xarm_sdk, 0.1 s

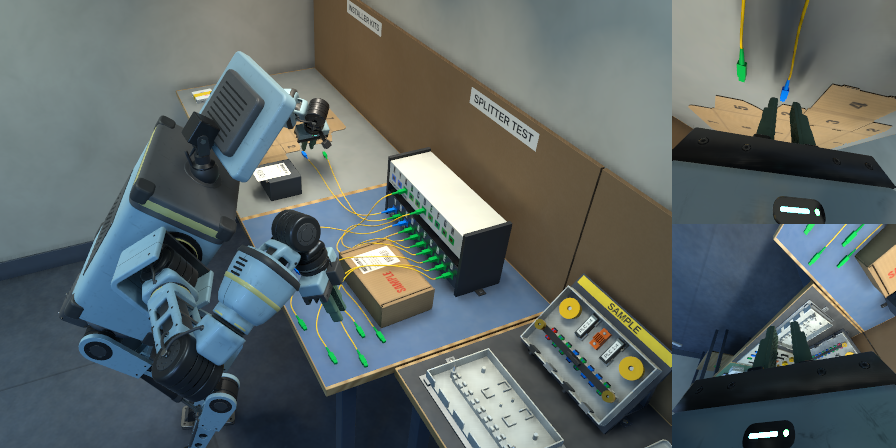R 449 -417 271, 37 -10 -92, 29 96 1, 19. L 406 617 57, -17 46 -87, -94 -33 0, 19. Base. Camera 391 -1278 1149, 5 79 -61, 100 -6 0
right.set_servo_cartesian([449.0, -416.9, 271.4, 179.3, 22.6, 162.8])
right.set_gripper_position(150)
left.set_servo_cartesian([406.4, 616.9, 57.2, 179.8, 29.5, -70.9])
left.set_gripper_position(144)
base.move(0.0, 0.0, 0.0)

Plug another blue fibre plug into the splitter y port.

right.set_servo_cartesian([449.0, -417.1, 271.3, 179.3, 22.6, 162.8])
left.set_servo_cartesian([397.4, 635.1, 48.8, 179.8, 29.6, -69.8])
base.move(0.2, 0.1, 0.0)
